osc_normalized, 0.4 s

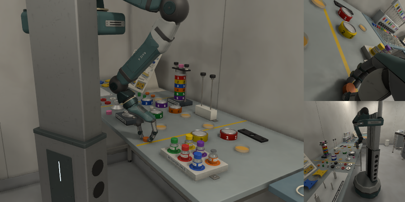R 98 -217 17, 0 0 -100, 10 -99 0, 18, tips 15 29 124, 24 62 125, 6 63 125. Base. Camera -742 -731 444, 83 48 -27, 51 -86 1

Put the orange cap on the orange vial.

[-0.020, -0.084, 0.359, 0.001, 0.001, -0.028, 0.93, 0.004, 0.010, -0.005, 0.000, 0.000, 0.000, 0.000, 0.000, 0.000, 0.000, 0.000, 0.000]
